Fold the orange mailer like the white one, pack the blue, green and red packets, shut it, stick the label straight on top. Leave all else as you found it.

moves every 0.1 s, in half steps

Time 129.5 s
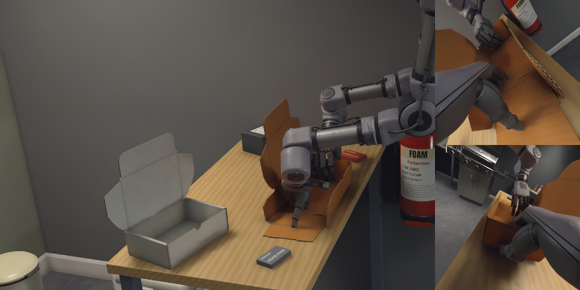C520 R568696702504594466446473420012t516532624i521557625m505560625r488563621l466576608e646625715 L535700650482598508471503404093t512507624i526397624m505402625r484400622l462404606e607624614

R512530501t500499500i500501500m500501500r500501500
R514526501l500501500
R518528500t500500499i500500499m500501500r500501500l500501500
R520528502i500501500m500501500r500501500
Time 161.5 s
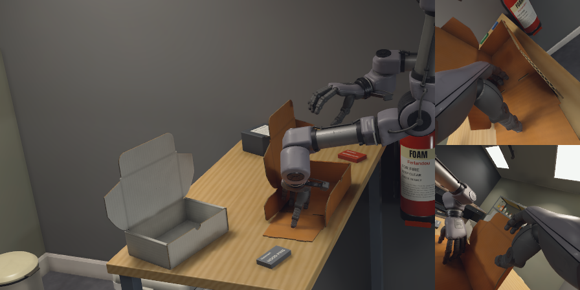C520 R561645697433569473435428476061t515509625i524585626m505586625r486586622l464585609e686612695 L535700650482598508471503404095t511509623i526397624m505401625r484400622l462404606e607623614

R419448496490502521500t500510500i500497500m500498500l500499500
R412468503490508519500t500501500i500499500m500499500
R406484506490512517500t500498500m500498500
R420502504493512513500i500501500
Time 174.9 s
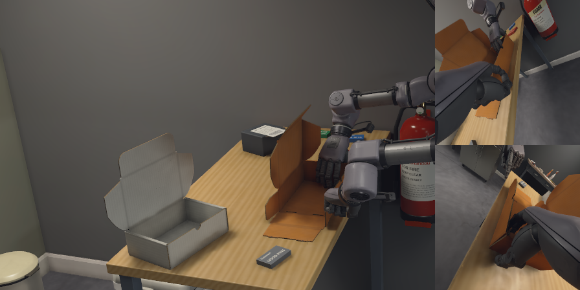C520 R571700697498600497447497416059t515509624i524583625m505583624r486584622l464585609e646623681 L560694617485598516505517402000t533422594i526390621m505460564r489462559l473463554e635619560

R508530497m500502501
R510530497504500498500
Ri500502500
hold
R510530497i500502501m500503502
hold
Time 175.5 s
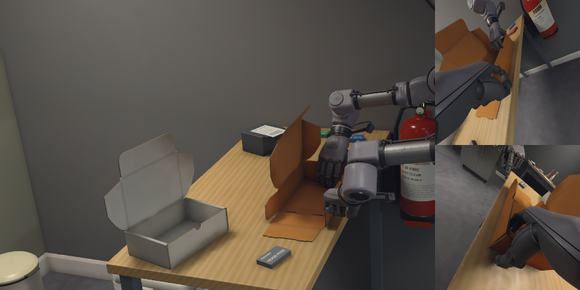C520 R571700697498600497447497415059t516509624i524584625m505583624r486584622l464585609e646623682 L560695617485598516505517402000t533422594i526390621m505460564r489462559l473463554e635619561

R510532497 L487498495
R510530497t499500501 L471498495500498500500
Ri500502501m500503502 L450496501500498498500
R510526497m500504502 L435496511499500494500
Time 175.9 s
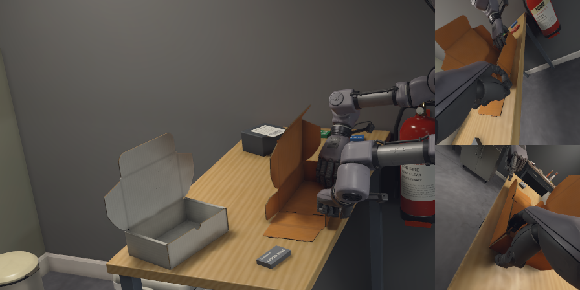C520 R571700697498600497447496415059t516510625i524584625m505584625r486584622l464585609e646624682 L554694618486598516506517402000t533422594i526390621m505460564r489462559l473463554e630620561

L431496531501500490500
L441496550501500486500
Rt498499500m500504502 L461496566498502482500
Ri500502500m500504502 L480494575494506479500
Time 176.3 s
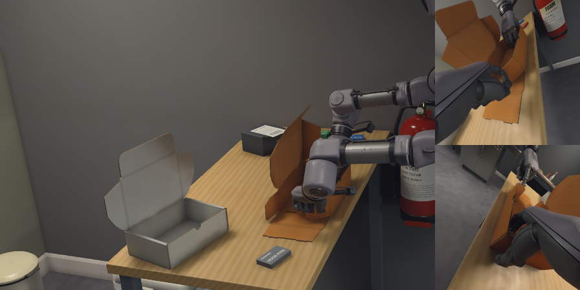C520 R572700697498600497447496415059t515510625i524584626m505584625r486584622l464585609e646624682 L542694628496599516507517402000t533422594i526391622m505460564r489462559l473463554e615624572

Rt498498500 L504496574492510479500
Ri500503500 L519496566492516481500i500498499
Rm500505502 L525498552495524486500i500497499
Rt498498499 L522500534497530492500
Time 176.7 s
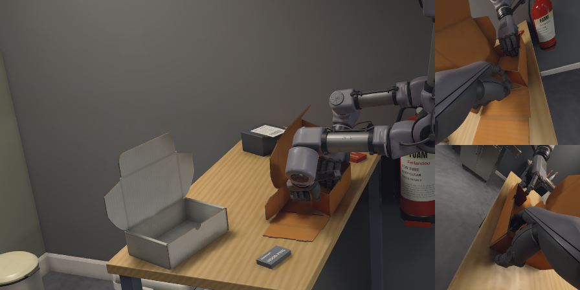C520 R572700697498600497447497415059t515510625i524584625m505584625r486584622l464585609e646624681 L545693642511599511496511401000t533422594i526391621m505460564r489462559l473463554e608625589

L524502520498530496500
Rt498497499 L528502515500528498500
L523502508500518498500
R508526495 L510500501
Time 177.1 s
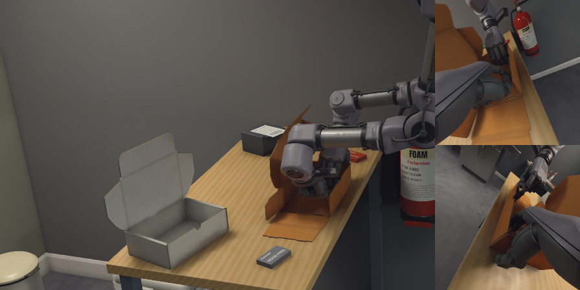C520 R572700697497600497447496416059t515510624i524584625m505584625r486584622l464585609e646624682 L550693646514599508478511403000t533422594i527389621m505460564r489462559l473463554e606624594

Rm500505502 L504500498500502500500
hold
Rt498497501
Rm500506502 Li500501500
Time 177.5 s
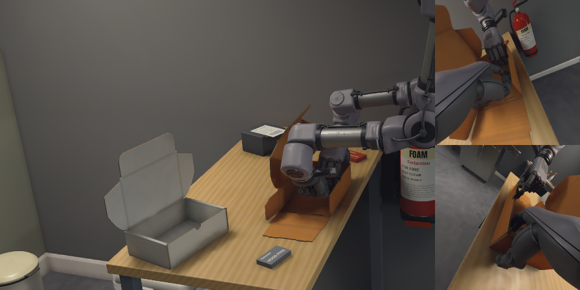C520 R572700697497600497447496416059t515510624i524584625m505584625r486584622l464585609e646624682 L550693646514599508477511403000t533422594i527389621m505460564r489462559l473463554e606624595

L492500501500494500500
L481500506500486500500
Rt499497500 L470496505500478502500
L464492502500472502500
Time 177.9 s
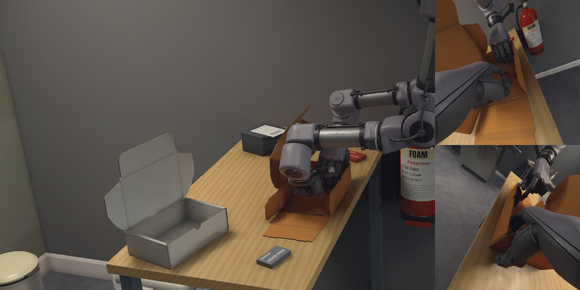C520 R572700697498600497447496416059t515510625i524584625m505584625r486584622l464585609e646624682 L546693648513599509486511402000t533422594i526390621m505460564r489462559l473463554e605624594

Rt499496500 L466490498498472502500
L473492495498478502500
L485496493500486502500
Rm500507503
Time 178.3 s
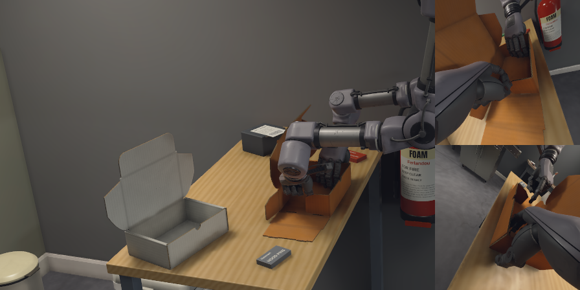C520 R572700697498600497447496415059t515510625i524584625m505584625r486584622l464585609e646624682 L540691648511599511502510401000t533422594i526390621m505460564r489462559l473463554e605624593

L502500498
Ri500503500
hold
hold
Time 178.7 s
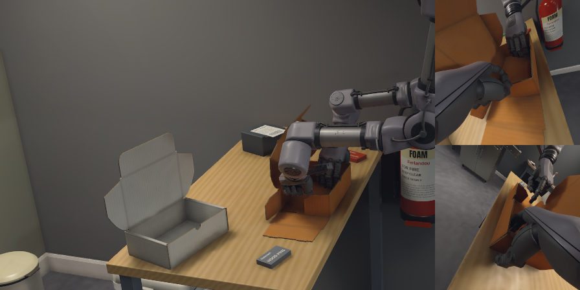C520 R572700697498600497447496415059t515510625i524584625m505584625r486584622l464585609e646624682 L540691648510599511503511401000t533422594i526390621m505460564r489462559l473463554e605624593

hold
Rt499496500m500508503 L502502496
hold
Rt499495500
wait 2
L490498485498498502500
Rm500509503 L477498470498494504500
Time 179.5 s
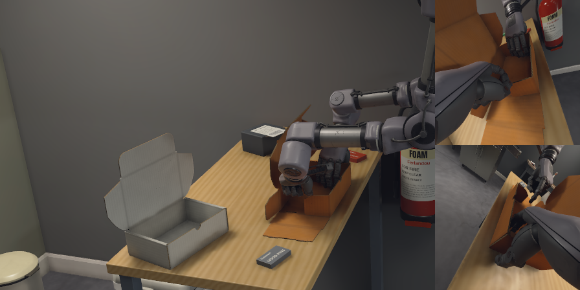C520 R572700697497600497447496415059t515510625i524584625m505584625r486584622l464585609e646624681 L539691646510599510503510401000t533422594i526390621m505460564r489462559l473463554e605624592

Ri500504500 L461498450499490506500
L445498435497486508500
L434502426495484509500
Ri500500501 L433506433493484509500
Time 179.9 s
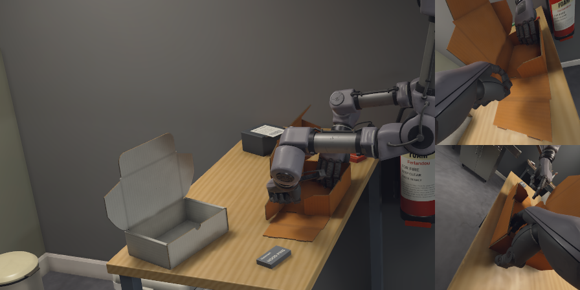C520 R571700697497600497447496415061t515509625i524588625m505583625r486584622l464585609e646624681 L528691634503600509512508401000t533422594i526390621m505460564r489462559l473463554e600624582

Rt499495499i500497500m500510503 L428508449493486509500
Rm500511503 L425508474495488507500
Ri500496500 L423504510496492502500
Rt499497500i500496500m500512503 L436502541498494500500
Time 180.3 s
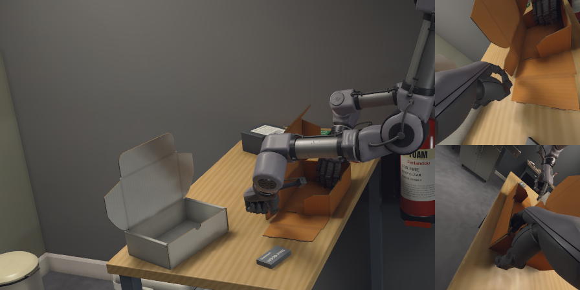C520 R571700697497600497447496416062t515508624i524587625m505582625r486584622l464585609e646624681 L511693628499600505521505402000t533422594i526390621m505460564r489462559l473463554e588621582

Ri500495500 L481500552
Rm500513503 L534500539500500500500
Rt499498501i499495500 L567502507500504502500
Rm500513503 L576502478501508506500
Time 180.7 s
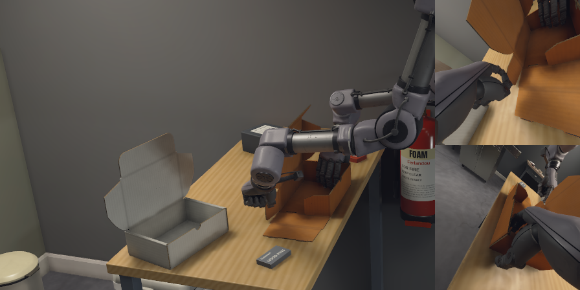C520 R571700697497600497447496415061t515509624i524586625m505584625r486584622l464585609e646624681 L514692636498600505521505402000t533422594i526390621m505460564r489462559l473463554e591622588

Ri499495500m500513503 L578502480501510508500
Rt499498500 L583502501503514508500
L572502533505514508500
Ri500495500m500514503 L556504552505510506500
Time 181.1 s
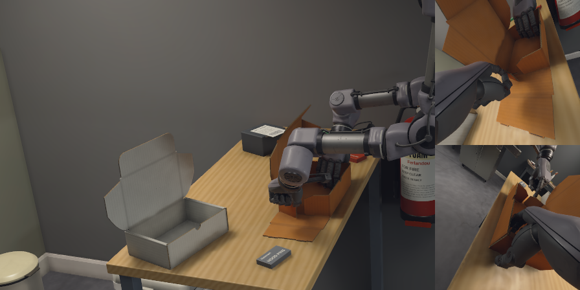C520 R571700697497600497447496416060t515508625i524585625m505583625r486584622l464585609e646624681 L530693637493599508512508401000t533422594i526390621m505460564r489462559l473463554e607625585

L537506568506500503500i500500501
L520508572510490503500
Rm500515503 L503508564512486499500i500499500
L491506551510486497500
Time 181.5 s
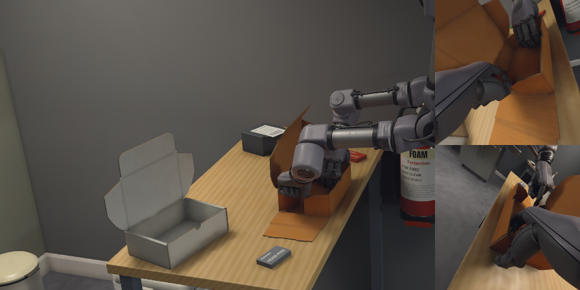C520 R572700697497600497447496416060t515509624i524584625m505584625r486584622l464585609e646624681 L535694652491599514516515403000t533422594i526391622m505460564r489462559l473463554e612624596

Rt500498500 L491502529506490497500
L497500508i500498499
Rt500498500 Li500498499
Li500498499
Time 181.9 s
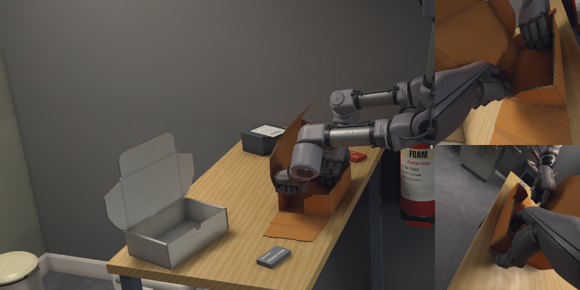C520 R572700697497600497447496416060t515509624i524584625m505584625r486584622l464585609e646624681 L534694656491598516521517404000t533422594i526391622m505460564r489462559l473463554e611624598

Rm500515502
L502500496i500498499
L511500491498502500500
L522498484496506502500
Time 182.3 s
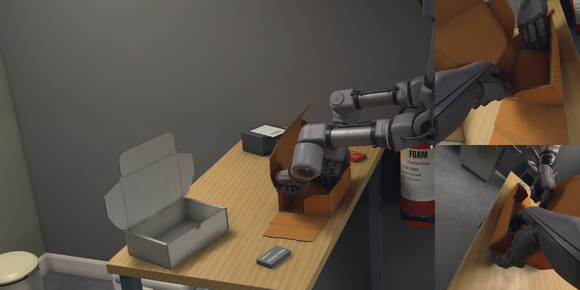C520 R572700697497600497447496415060t515509624i524584625m505584625r486584622l464585609e646624681 L535694655491598515519517403000t533422594i527389621m505460564r489462559l473463554e612624598

L535492468492512503500
Rm500516503 L542482455490516503500
L532462460492514501500i500501500
L519446474494510501500
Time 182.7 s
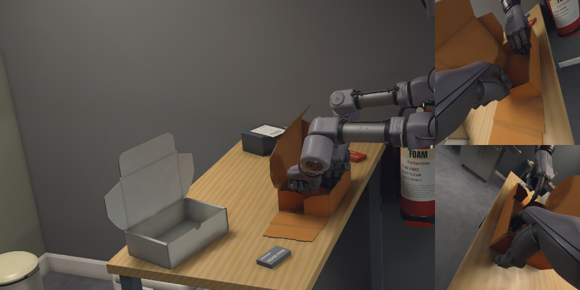C520 R572700697497600497447496415060t515509624i524584625m505584625r486584622l464585609e646624682 L542688647490599511509511401000t533422594i527389621m505460564r489462559l473463554e620624594

Rt500498500 L507450485
L503468494
Ri500497500 L500484498
hold
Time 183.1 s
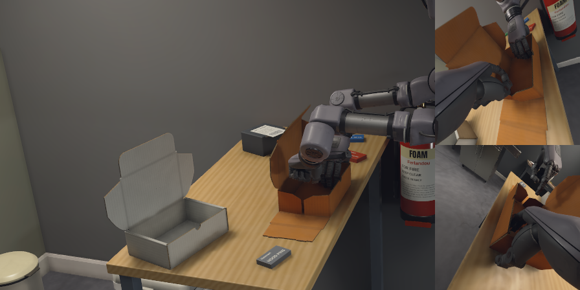C520 R572700697497600497447496415060t515509624i524584625m505584625r486584622l464585609e646624682 L543681647490599510508511401000t533422594i526390621m505460564r489462559l473463554e622624594

hold
hold
L492500479500502500500
L482500460498502500500
L467502431494504503500
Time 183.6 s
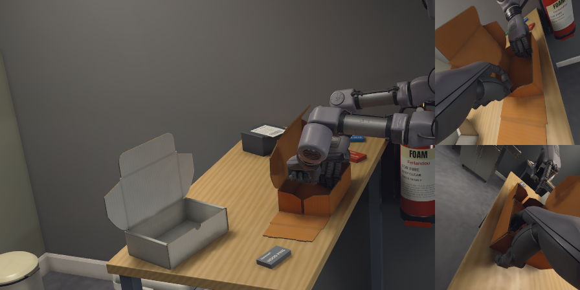C520 R572700697497600497447496415059t515510624i524583625m505585625r486584622l464585609e646624682 L541681643490599509507510401000t533422594i526390621m505460564r489462559l473463554e620624590

Ri500498501 L459508412490506503500
L454518402488508505500
L454526406488510505500
Rt500497500i500499500 L454532402486510505500
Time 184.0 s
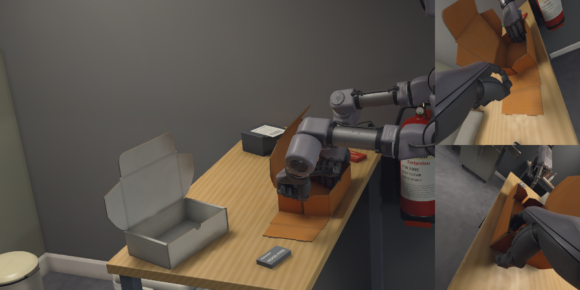C520 R572700697497600497447495415059t515510624i524583626m505585626r486584622l464585609e647624682 L531685624487599503501503400000t533422594i526390621m505460564r489462559l473463554e610624574

Ri500499500 L454532404485508506500
Rm500515502 L454530404485508506500
L454526408486508505500
Ri500500499 L464518427490506503500
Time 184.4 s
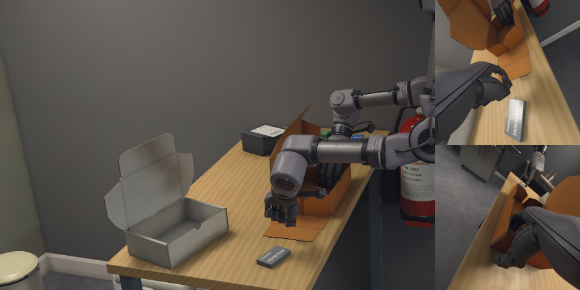C520 R572700697497600497447496415060t515509624i524583626m505585626r486584622l464585609e647624682 L520691603483598493495492400000t533422594i526390621m505460564r489462559l473463554e599621562

Ri500501500 L479510450494504501500
L489504473
Rm500514502
hold
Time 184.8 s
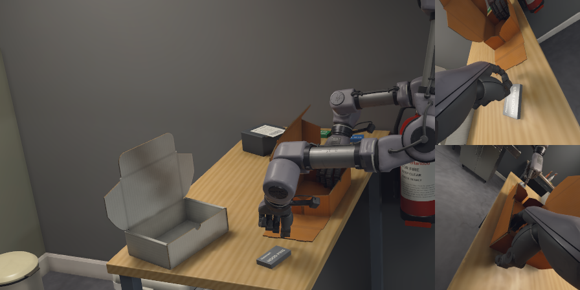C520 R572700697497600497447496415060t515510624i524583626m505585625r486584622l464585609e647624682 L517693597482598491493490401000t533422594i526390621m505460564r489462559l473463554e596620559

Rt500497501i500501500
hold
Lt500508510i500496498m500500505r500500501
Ri500501500m500513502 Lt497540530i501489493m500491528r500500516l501502507
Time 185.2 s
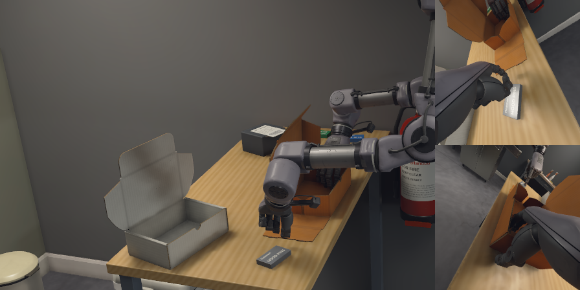C520 R572700697498600498447497415059t515510625i524583625m505585625r486584622l464585609e646624682 L517693597482598491493490401000t533427601i527387620m505460568r489463560l473464554e596620560

Rt500496500 Lt489585527i502483488m500461547r499480545l500496531
Lt484600502i502483487m500418537r495435551l493461550
Ri500502500 Lt486572487i501489491m500420512r492409524l483415524
Rt500496499 Lt492537483i501495495m500453495r494431498l483418493
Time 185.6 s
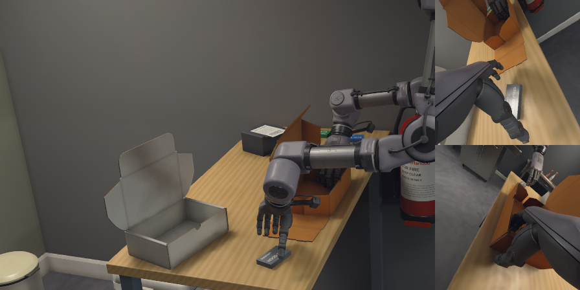C520 R572700697498600498447497415060t515510625i524583625m505585625r486584622l464585609e646624681 L517693597482598491493490401096t517529615i529369606m505378612r483387613l461401604e596620560

Rm500512502 Lt497514490m500482493r497469489
Lm500492495r499488493
Lt499502497l499496495
Rm500512503 L502502496t499494503i500501501m500501501r500500501l500502502
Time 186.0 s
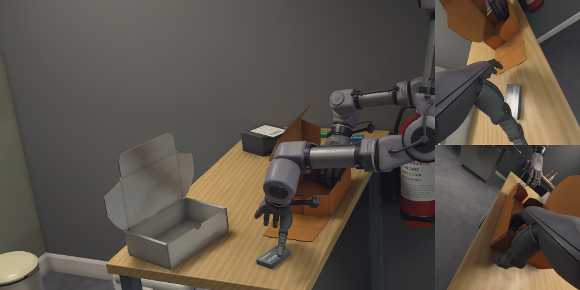C520 R572700697497600497447496415060t515509624i524583625m505585625r486584622l464585609e646624682 L517693597482598491493490401096t515537608i529368604m505367605r481367602l455376583e596620560

Ri500503500 L502508498i499504504m500504504r501505505l501505506
L504516502t500496502m500504504r501506505l501505506
Rm500512503 L504524504t500498501i499505504m500504504r501506505
L504528504i499505504m500505504
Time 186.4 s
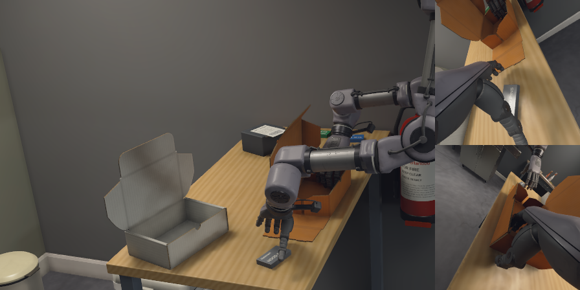C520 R572700697497600497447496415061t515509624i524585625m505585625r486584622l464585609e646624682 L518697598482598491493490401096t515531611i528373609m505373611r482375609l457382591e596620561

Rm500511503 L505526506i501500500m500500499
Rt500497501i500502501 L505522508t500494504i500501501m500501500l500499499
L505516508t500499500i500501501m500501501
Ri500501501 L507508509t500498501i500501501m500501501
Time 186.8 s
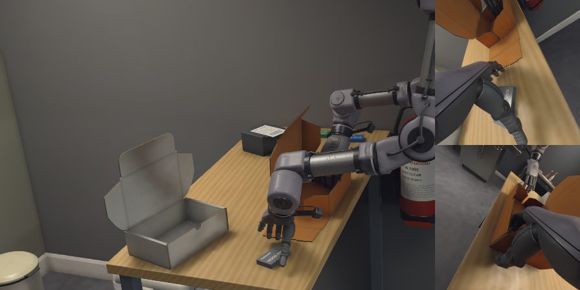C520 R572700697497600497447496415061t515509625i524585626m505585625r486584622l464585609e646624682 L519701600482598491493490401096t515529613i528375611m505375612r482376610l457382591e596621565

Rt500497500i500501500 L509504509t500494503i500503502m500502501
L507502507t500502499i500501501m500501501
Ri500500499 L504500504t500500501m500500501
Lt500505497i500499500m500500501
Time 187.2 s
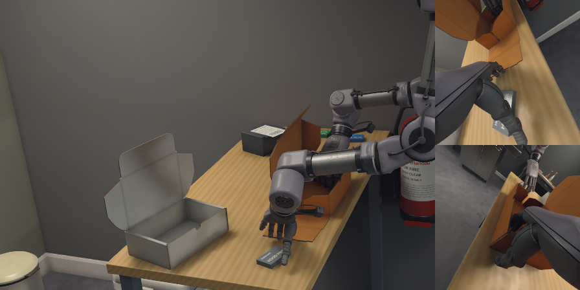C520 R572700697497600497447496415061t515509625i524585625m505584625r486584622l464585609e646624682 L520701602482598491493490401096t515528614i528378613m505375613r482376610l457382590e597622566

hold
Rt500498500
Ri500499500
Rt500499500 Li500497499
L502502500i500497498
L502502502i500496498
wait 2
Rt500500499 Li501495497
L502500502
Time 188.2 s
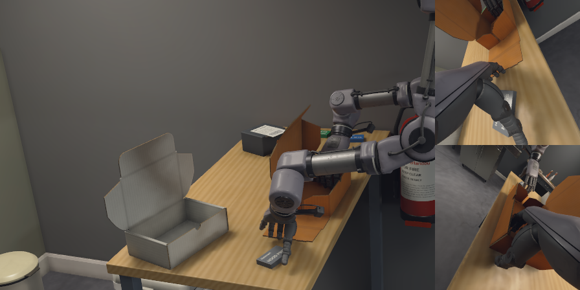C520 R571700697497600497447496415061t515508624i524584625m505584625r486584622l464585609e646624682 L520701602482598492493490401096t515531611i528379614m505376613r482376610l457382590e597622567

Rt500501500i500500501m500513503 L504490504500502502500i501494496
L504476504504502502500
Ri500499501 L505470508508502499500i501492495
Rt500501501 L507472511512502497500
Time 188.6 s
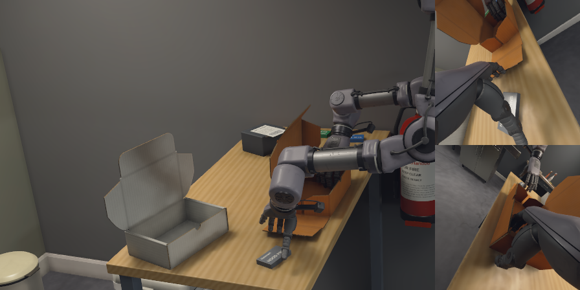C520 R572700697497600497447496415061t515508624i524584626m505584625r486584622l464585609e647624682 L520697603482598494492493401096t515531611i528380614m505376613r482376610l457382590e598621564

Ri500499500 L510474517514502499500i501491494
L512478521514502499500i501489493
Rt500502500 L510482517512502499500i501487493
L505488508i501487492
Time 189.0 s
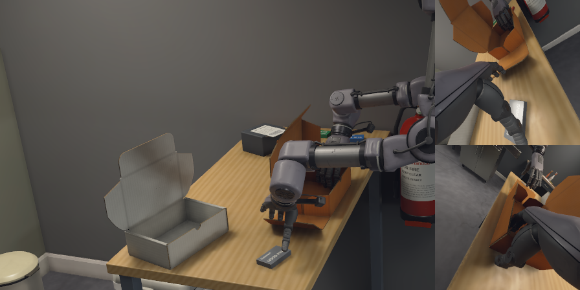C520 R572700697497600497447496415061t515508625i524584626m505584625r486584622l464585609e646624682 L521692606482598504491502400096t515531611i528380614m505376613r482376610l457382590e599621561

L497498486498500498500i501488493
L487508467494500499500i500496498
Rt500501500 L483516457494500501500i499505504
L487520467i499508505
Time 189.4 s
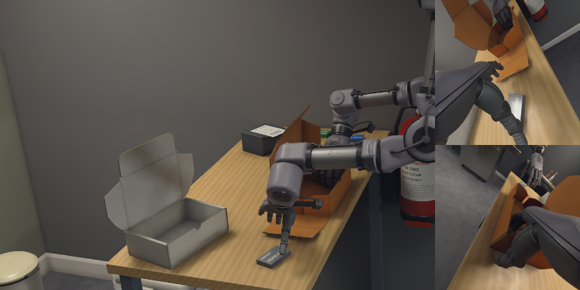C520 R572700697497600497447496415061t515509624i524585626m505585625r486584622l464585609e647624682 L519693602483599502491500400096t515531611i529371609m505376613r482376610l457382590e596620559

Ri500498500 L494514485
Ri500497500
hold
L502500496
hold
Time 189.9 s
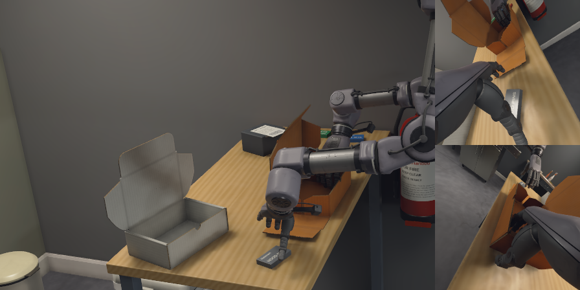C520 R572700697497600497447496415061t515509624i524585626m505585625r486584622l464585609e646624682 L519695600483598502491500400096t515531611i528376612m505376613r482376610l457382590e595619558

hold
Ri500496499 L500508496496500500500
Rm500511502 L499516494490498501500
Rm500511503 L502522496488498501500
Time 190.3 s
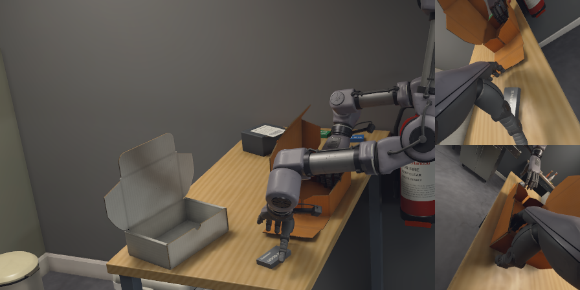C520 R572700697497600497447496415059t515509624i524582625m505586625r486584622l464585609e647624682 L518697600482598497492496400096t515531611i528376612m505376613r482376610l457382590e595620560

Ri500501501 L502524496488498501500
Ri500502501 L502520498490498501500
Ri500503501m500510503 L504516504
L507508505
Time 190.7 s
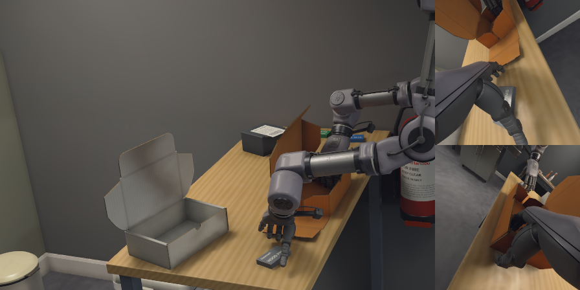C520 R572700697497600497447496415059t515510624i524582625m505586625r486584622l464585609e647624682 L519701600482598492493490401096t515531611i528376612m505376613r482376610l457382590e596621565

Ri500504500 L507504507
L505502508498500500500
Ri500505500m500509503 L505500506
hold
